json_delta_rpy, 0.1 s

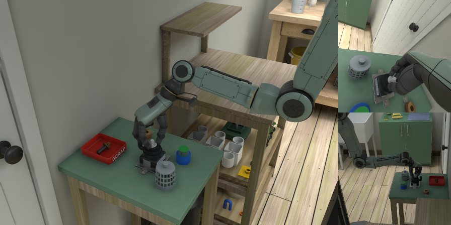R 582 1 92, 0 0 -100, 83 56 0, 20, tips 19 33 149, 32 72 150, 8 73 150, -14 51 68. Camera 328 860 772, 19 -82 -53, -97 -23 1

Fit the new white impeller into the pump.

{"arm": {"position": {"x": -0.1, "y": -0.1, "z": -0.8}, "grip": 0.05, "thumb": {"thumb_x": -0.9, "thumb_y": -5.9, "thumb_z": 2.0}, "index": {"index_x": 0.3, "index_y": 2.1, "index_z": 1.2}, "middle": {"middle_x": 0.2, "middle_y": 1.3, "middle_z": 0.8}}}
